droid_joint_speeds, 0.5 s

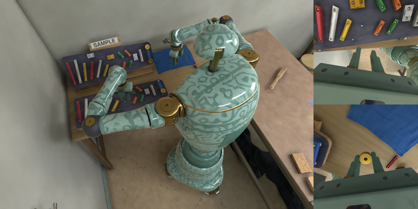R joints 98 32 -95 104 120 -102 75, 472 -120 132, 0 0 -100, 49 -87 0, 30. L joints 100 72 -90 127 127 -110 56, 389 310 172, 0 0 -100, -57 -82 0, 27. Torso joints 296. Base. Camera -284 503 1120, 47 -28 -84, -57 -82 -5

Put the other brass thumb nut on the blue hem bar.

[0.07, -0.65, -0.09, -0.27, 0.02, 0.11, 0.57, 1.00, 0.00, 0.00, 0.00, 0.00, 0.00, 0.00, 0.00, 0.75, 0.000, 0.000, 0.000, 0.000]
